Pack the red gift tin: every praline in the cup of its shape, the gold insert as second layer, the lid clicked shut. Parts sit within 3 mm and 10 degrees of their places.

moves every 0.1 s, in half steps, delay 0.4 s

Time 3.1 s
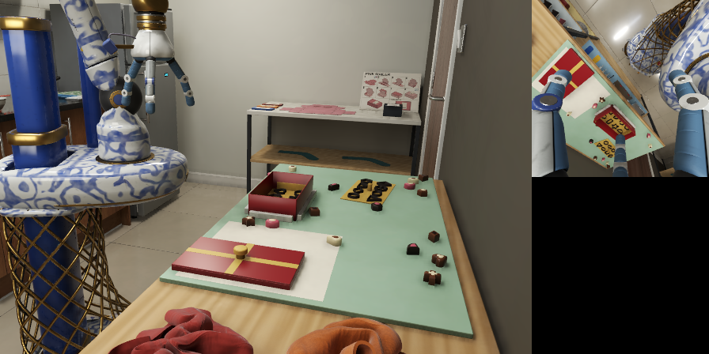C517 R442528484500600500489500599142t500418647i571541647m429541647e378454533

hold
R503492505t500506500i495497500m505497500
R505482514500498500500t500512500i490494500m510494500
R515478539500494500500t500511500i490494500m510494500
R530484571500490500500t500509499i491495499m509495499
R543492597500486500500t500506500i491495500m509495500
R548498610500482500500t500505500i490495500m510495500
R549502614502478500500t500506500i490494500m510494500
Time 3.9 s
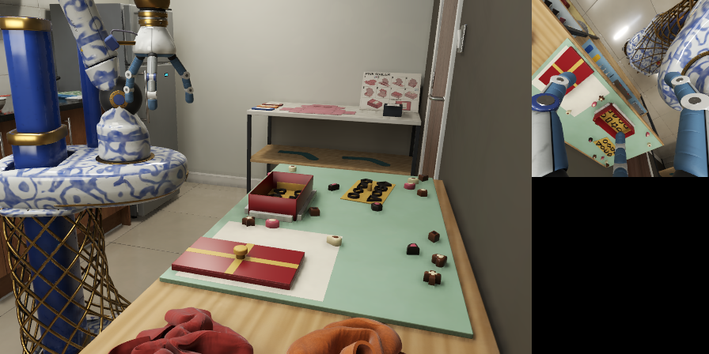C517 R443525486501600500488500599130t500427647i563537647m437537647e377454533

R549504614502472500500t500507500i490494500m510494500
R549506614502468500500t500508500i490494500m510494500
R551506615504466499500t500508500i490494500m510494500
R551506615504464499500t500508500i490494500m510494500
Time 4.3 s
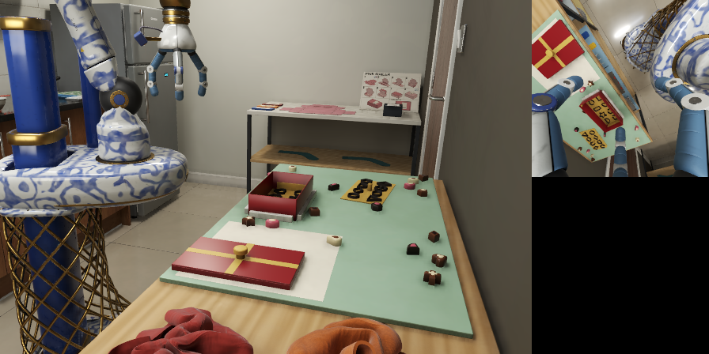C517 R452524507500600499477502597108t500435647i552530647m448530647e375455534

R551508615502462499500t500508500i490494500m510494500
R551510615502462499500t500509500i489494500m511494500
R549510614502462500500t500510500i489494500m511494500
R551510615502464500500t500512500i489494500m511494500
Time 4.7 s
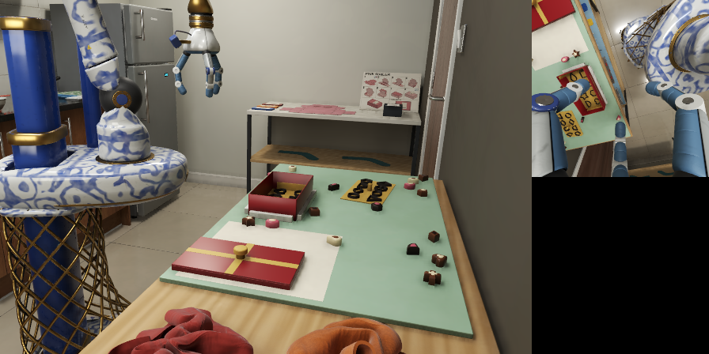C517 R462525532500600499455501589084t500444647i541524647m459524647e381453534

R551512615504464499500t500512500i489494500m511494500
R551514615504464499500t500512500i495497500m505497500
R551516613502462499500t500512500i495497500m505497500
R551518613502462499500t500513500
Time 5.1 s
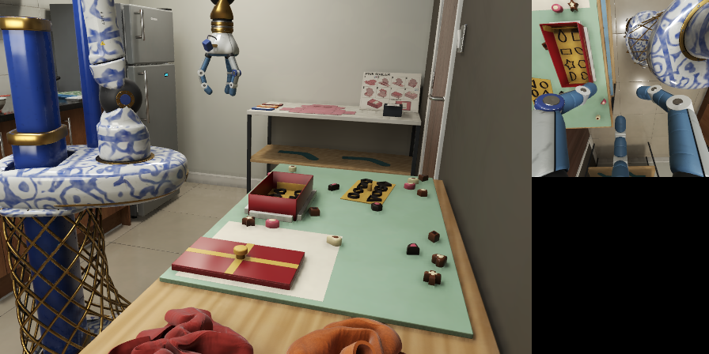C517 R473527556500600498432501573058t500456647i529517647m471517647e393450538

R551522613502464499500t500504498i492495497m508495497
R549526614502464499500t500513494i481489490m519489490
R549530612502462499500t500502499i498499499m502499499
R548540608502462499500t500510498i492496496m508496496
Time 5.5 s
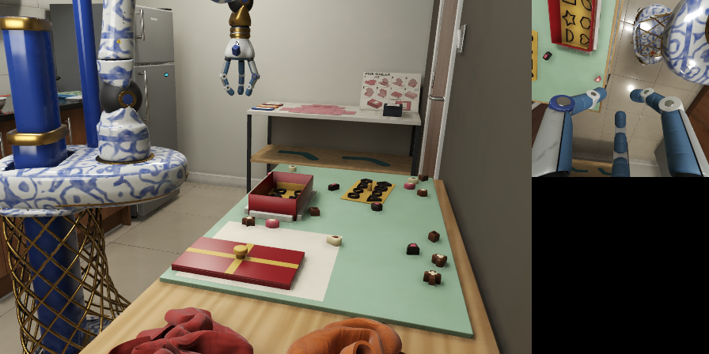C517 R483530580500600499415500552036t500471647i521512647m479512647e409449548

R547552604502464499500t500495503i511506505m489506505
R542568592502468499500t500497503
R532586573502472499500i509505504m491505504
R522592546502476499500t500499501
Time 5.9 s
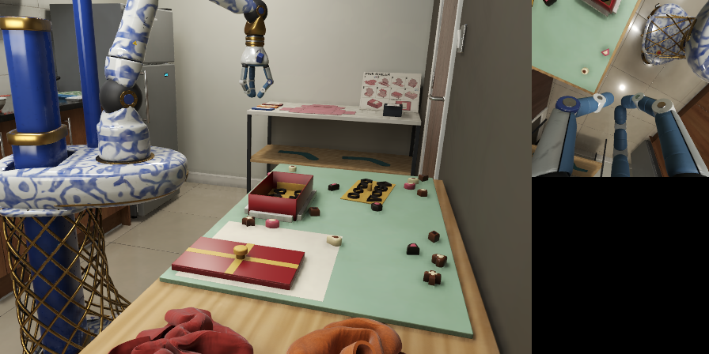C517 R494535604500600499404500527013t500480644i510506643m490506643e424453563

R513586524502482499500e526528531
R506566510502488499500
R501546502502492499500
R500526498500494498500
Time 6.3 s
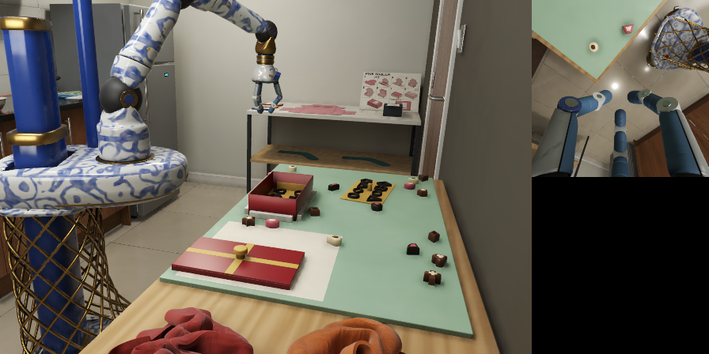C517 R501551622499600499400499505027t500477647i518511646m482511646e438463576

R500510498500498498500
R500500500
hold
hold
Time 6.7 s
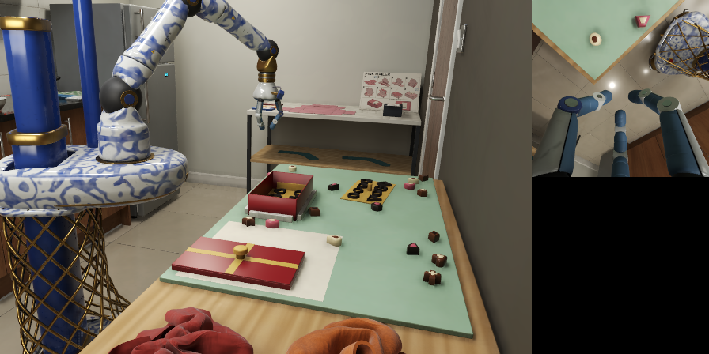C517 R502564624500600500400500496028t500478647i519511647m481511647e442467581

hold
B501499499
B504496490
B508489475
B514482458
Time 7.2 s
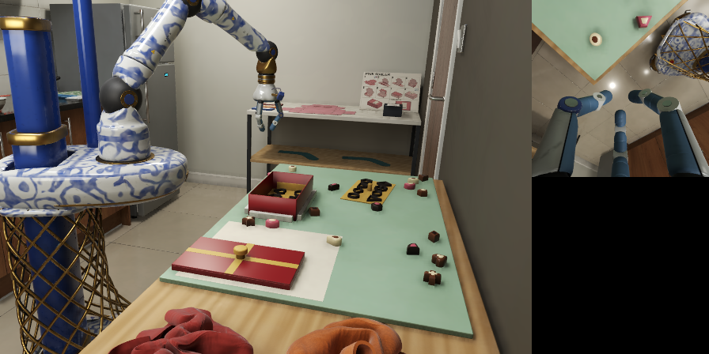C517 R502564624500600500400500496028t500478647i519511647m481511647e443467581

B518476445
B521472436
B523470431
B523470431
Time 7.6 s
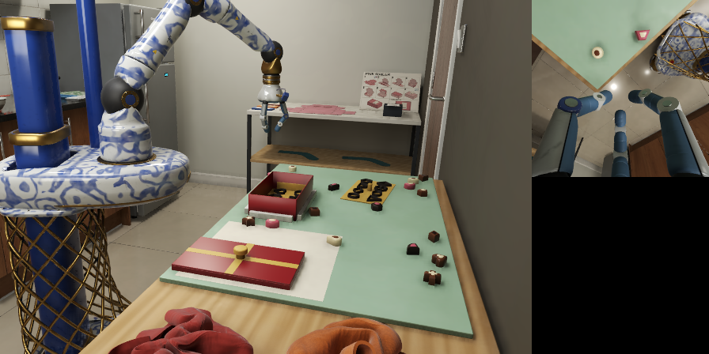C517 R509564616501600500400501501028t500478647i519511647m481511647e445467577

R500500500 B521472436
B518476446
B514482459
B508489475
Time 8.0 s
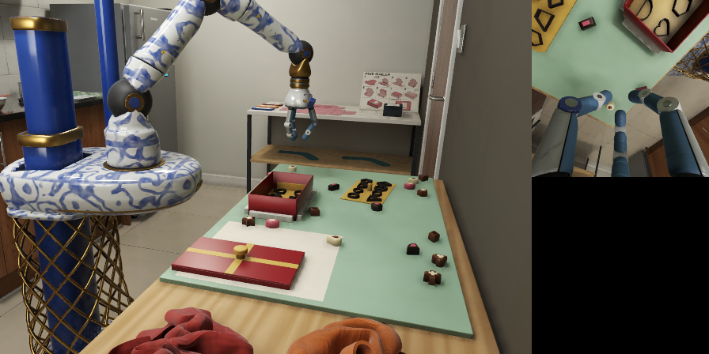C517 R531564580501600500402500520028t500478647i519511647m481511647e460467556

hold
hold
hold
hold
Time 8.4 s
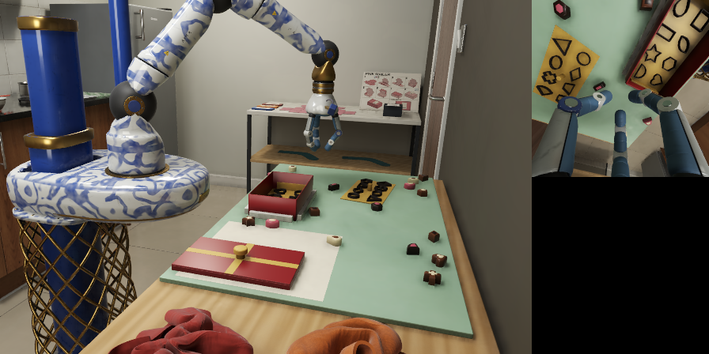C517 R542564552500600500406500534028t500478647i519511647m481511647e470467534

hold
hold
R506492508
R516488518
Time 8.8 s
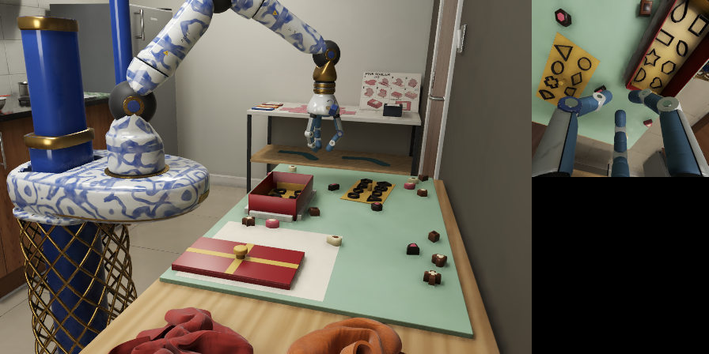C517 R542564549501600500406500535028t500478647i519511647m481511647e470467532

R534506539
R549536555
R547572552
R534594539
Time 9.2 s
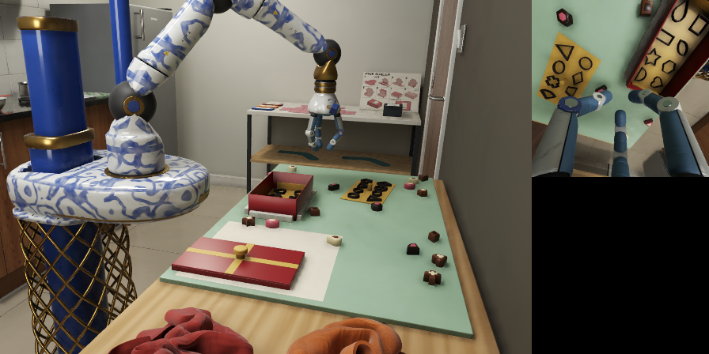C517 R543563550501600500406501535028t500478647i519511647m481511647e470468532

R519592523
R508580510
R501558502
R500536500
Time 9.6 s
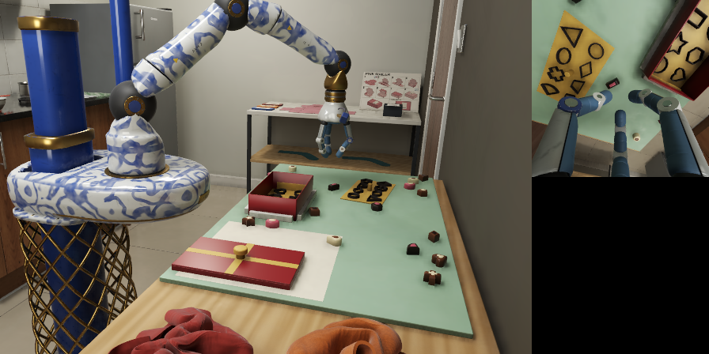C517 R551571559500600500406500535028t500478647i519511647m481511647e479477537

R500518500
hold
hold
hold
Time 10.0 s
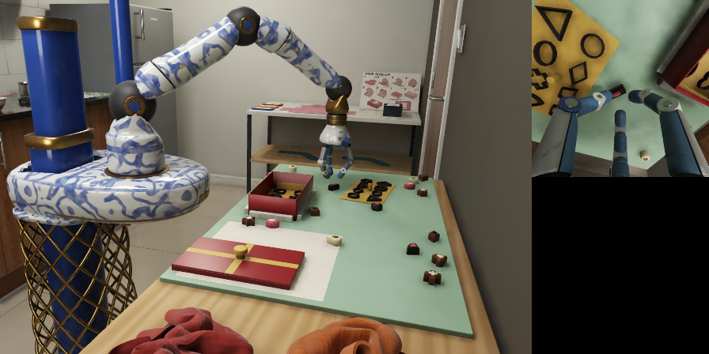C517 R554589562500600500406500535028t500478647i519511647m481511647e486486540

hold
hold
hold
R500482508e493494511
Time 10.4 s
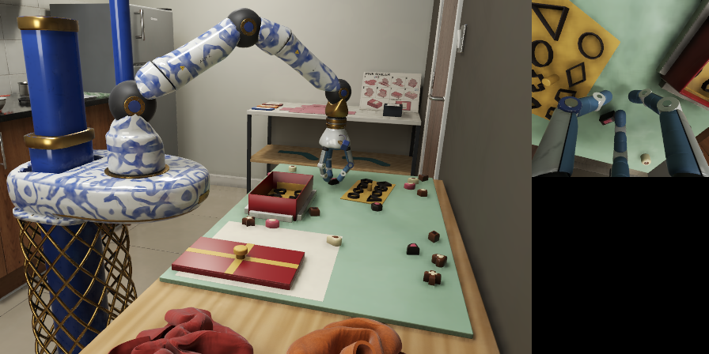C517 R554590562501600500406500535028t500478647i519511647m481511647e486487540

R503468521500502500500
R509470558500504500500
R516482588500508500500
R516502596500508500500
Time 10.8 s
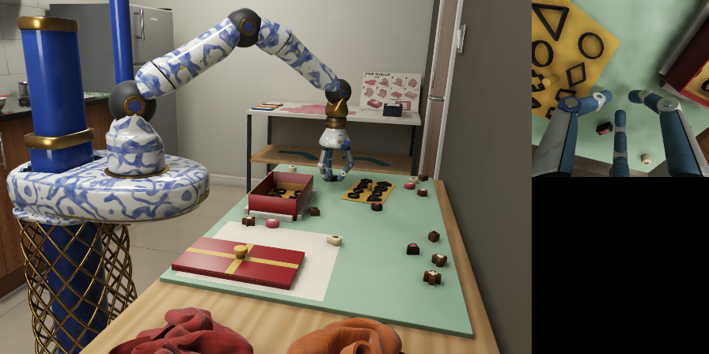C517 R554590562500600500406500535028t500478647i519511647m481511647e486487540

R514516581500506498500
R509526549500504498500
R503526521
R501518506502502500500
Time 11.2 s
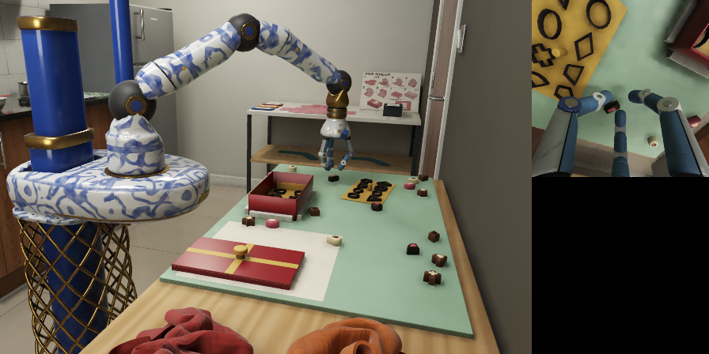C517 R556584576500600500408500539028t500478647i519511647m481511647e486490546

hold
hold
hold
R499504498
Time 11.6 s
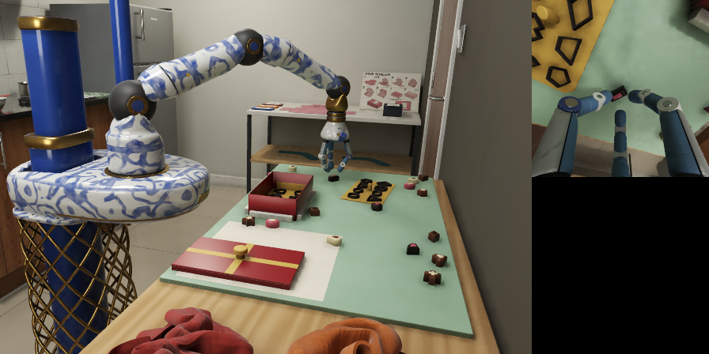C517 R558589585501600500409501541028t500478647i519511647m481511647e488499552

R499512498
R498518500
R500524500500502498500
R500524500
R500518500
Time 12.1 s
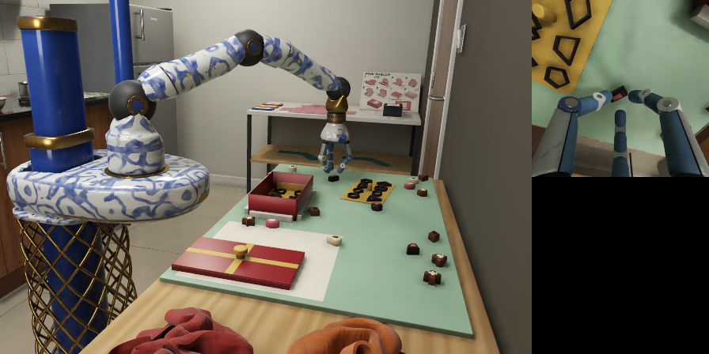C517 R558590585501600500409500542028t500478647i519511647m481511647e488500552

R500510500
hold
hold
hold
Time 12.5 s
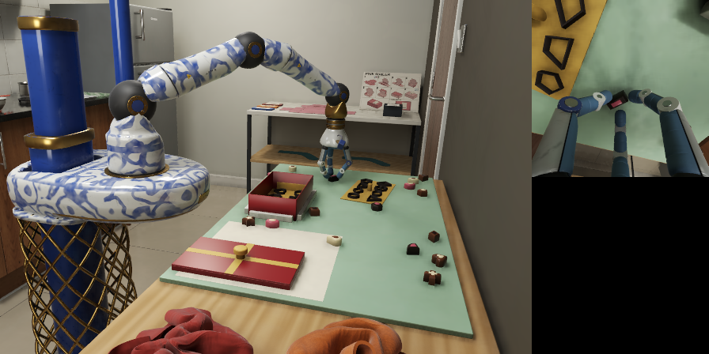C517 R558595585501600501410501543028t500478647i519511647m481511647e489501553

Rt500505500i496497500m504497500
hold
Rt500505500i495497500m505497500
Rt500505500i495498500m505498500
Rt500505500i495498500m505498500
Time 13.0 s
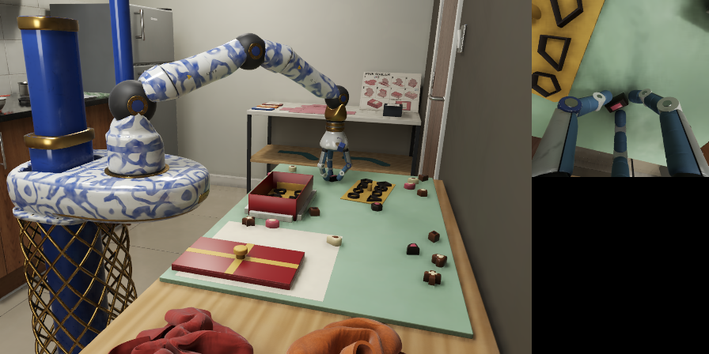C517 R558596585501600501410501543028t500478647i519511647m481511647e489502553

Rt500501499i498499499m502499499
Rt500502498i496497497m504497497
hold
R500494500i497498498m503498498
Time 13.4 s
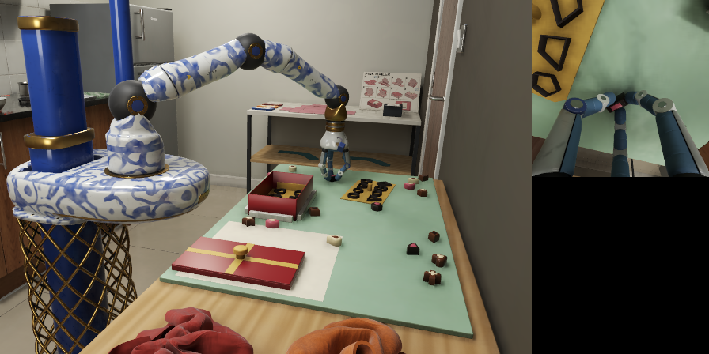C517 R558596585501600501410501543017t500484647i515508647m485508647e489502553

R500482500
R499462496500502500500
R494442490500504500500
R482434471500510500500
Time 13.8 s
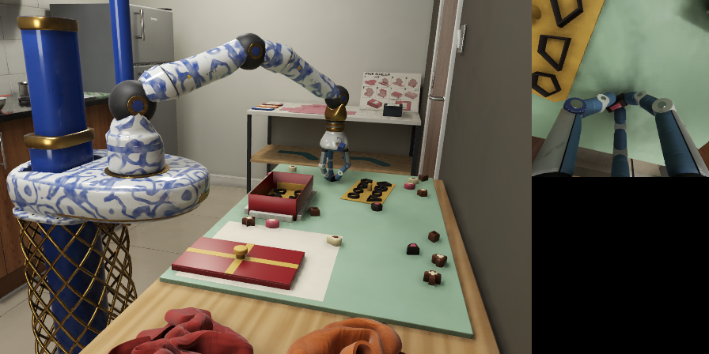C517 R558596585501600501410501543015t500484646i514507646m486507646e489502553

R464440444500518500500e462422479
R451452422500526502500
R441466410500534502500
R439478401500538502500
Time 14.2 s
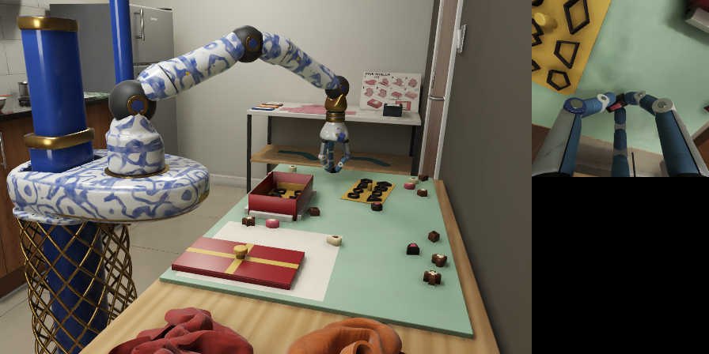C517 R557587584502600501410501545016t500484646i514507646m486508646e487497551

R438486399498538501500
R438490399498540501500
R437492401500540502500
R438496399500540502500e458460468
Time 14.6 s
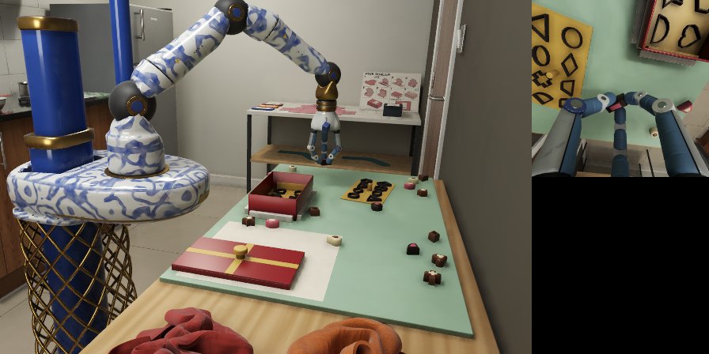C517 R546578567502600501422501562016t500484646i514507646m486508646e478480545

R437498401500538502500e459466472
R442502408500538502500
R450506418498536501500
R460510435498532501500
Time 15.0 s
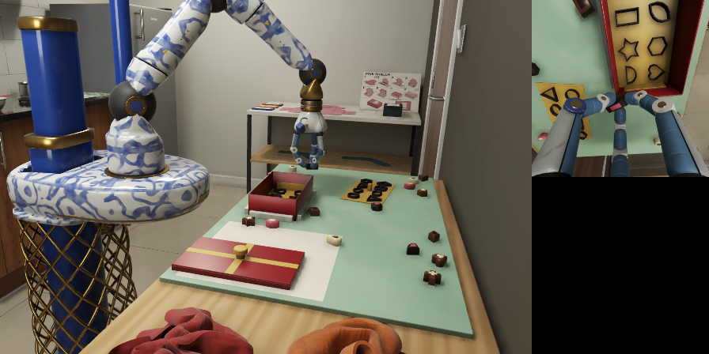C517 R533576546502600501443500582016t500484646i514507646m486508646e468467535

R472516454500524502500
R484518474500514502500
R493518488500506502500
R499512498
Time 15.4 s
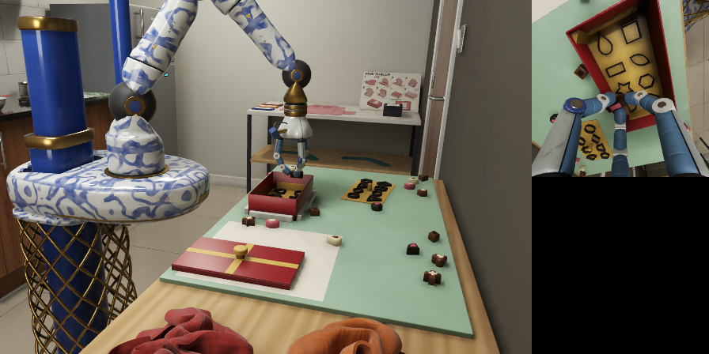C517 R521577527502600500467500594016t500484646i514507646m486508646e460460529

R500504500498502500500
hold
R500500500500500500500
hold
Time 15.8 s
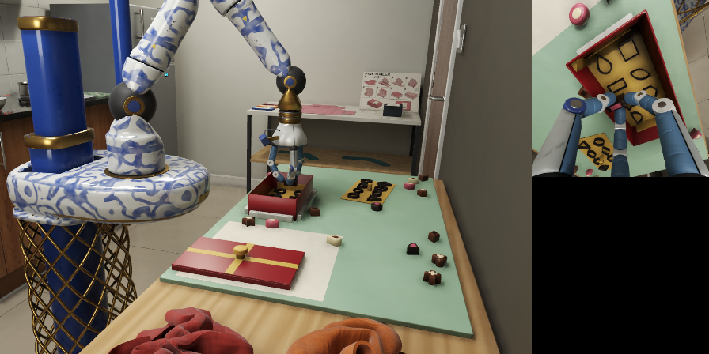C517 R518581522501600500476500597016t500484646i514507646m486508646e460460527

hold
R502504500
R502512500
R502526500
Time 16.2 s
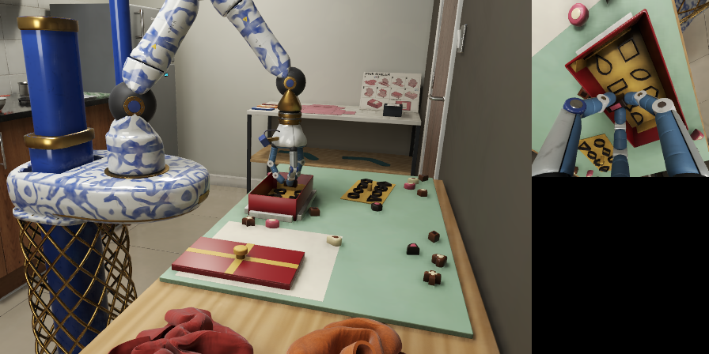C517 R518581522501600500477500597016t500484646i514507646m486508646e461461527

R502536500500498500500
R500540500t500503499i498499499m502497499
R500538500
R500530500
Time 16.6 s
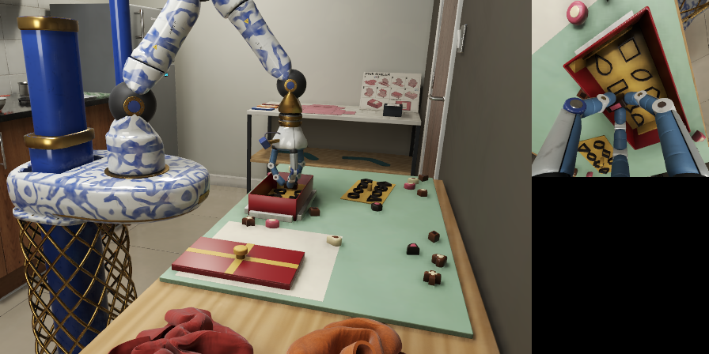C517 R519583522501600500477500597016t500484646i514507646m486508646e462461527

R500518502
R500508500
hold
hold
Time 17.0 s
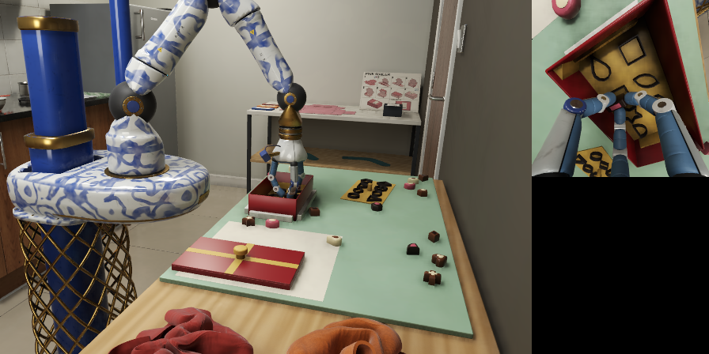C517 R519592522501600500476500597016t500484646i514508646m486507646e468465528

hold
R498500500500498500500
R498502501500494500500
R498504500
R500504500
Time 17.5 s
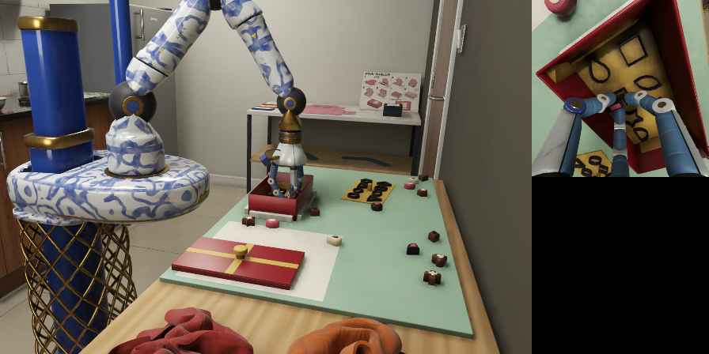C517 R519593522501600500476500597016t500484646i514508646m486507647e469466528

R500506500
R500506500
R500504500
hold
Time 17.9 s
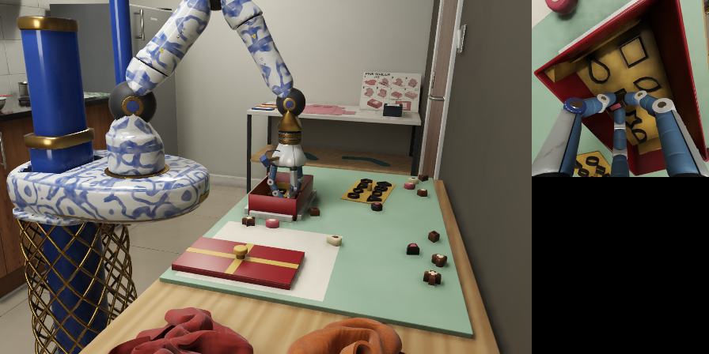C517 R519594522501600500473500596016t500484646i514508646m486507647e470466528

Ri499498499m503498498
hold
Rm503499499
Rt500501500i499500500m501500500
Rt500499500i500501500m499500500
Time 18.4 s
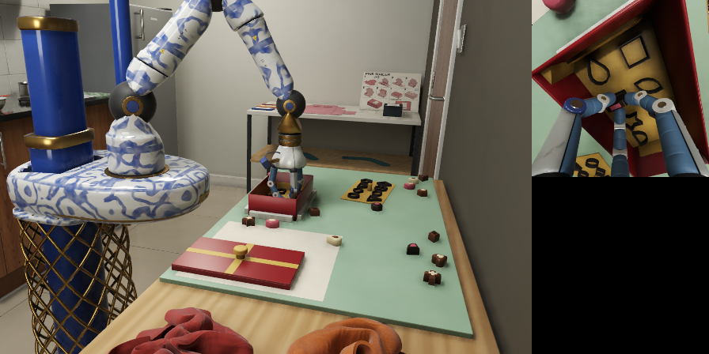C517 R519595522501600500473500596016t500484646i514508646m486507647e470467528

Rt500498500i501501500m498500500
Rt500498500i502501500m497501500
Rt500497500i502502500m497501500
Rt500495500i505503500m495503500
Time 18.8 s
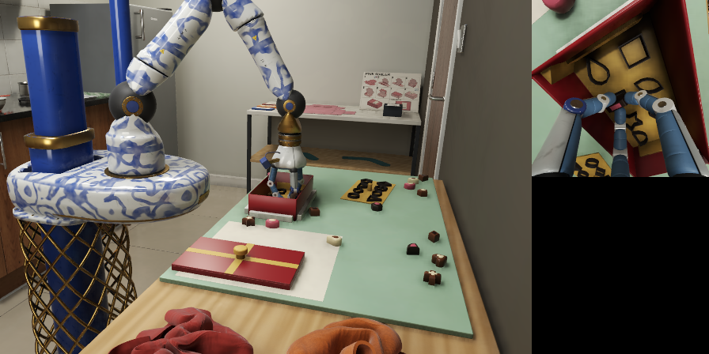C517 R519595522501600500473500596016t500484647i514507646m486508646e470467528

Rt500495500m496503500
Ri504502500
hold
R500496500
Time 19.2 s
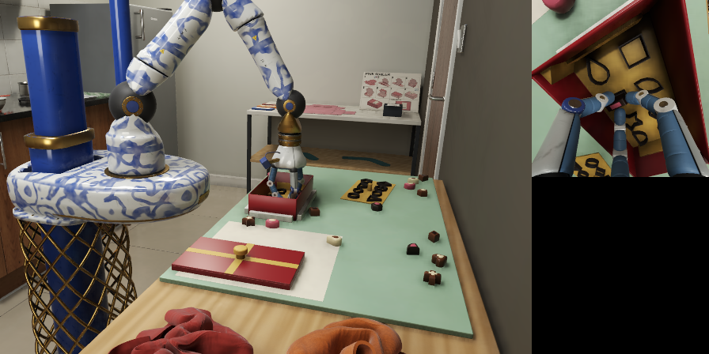C517 R519595522501600500473500596021t500481647i516509646m483509646e470467528

R500482500
R500464498
R502446490500504500500e467478500
R509436480500512500500
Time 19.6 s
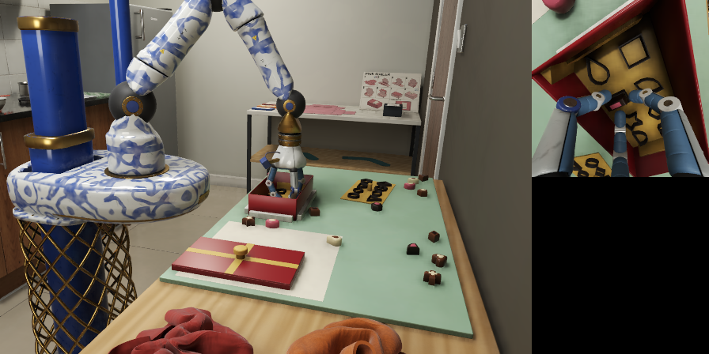C517 R519595522501600500473500596030t500476647i520511646m480511646e470467528

R521444454498528501500
R534460426497546503500
R540476409497560505500
R543486405495570505500
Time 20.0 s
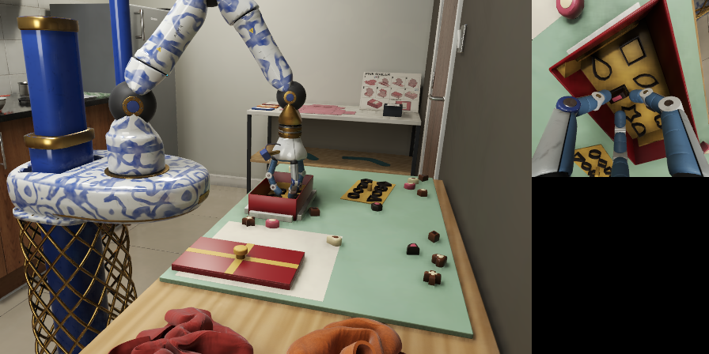C517 R519590522501600500474500596031t500476647i520512646m479511647e466464527

R541494405493574503500
R542498403491574502500e551538494
R542502403491574502500e555546493
R543506405489572502500
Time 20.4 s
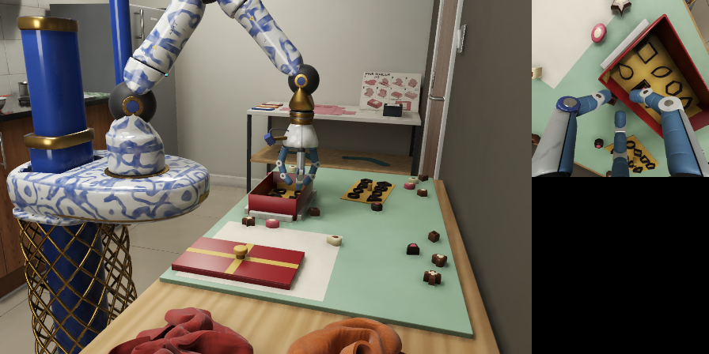C517 R525579507499600499505501600031t500476647i520512646m479512647e466463524

R541514405490568500500
R537524412490560498500
R528538435494542499500
R518548459496524499500
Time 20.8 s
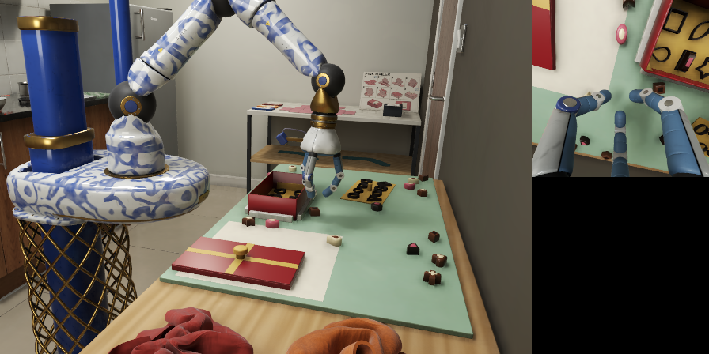C517 R534578486494600496557507582031t500476647i521512646m479512647e477472522

R509544481496510499500
R501532494
R500516500500500498500
hold
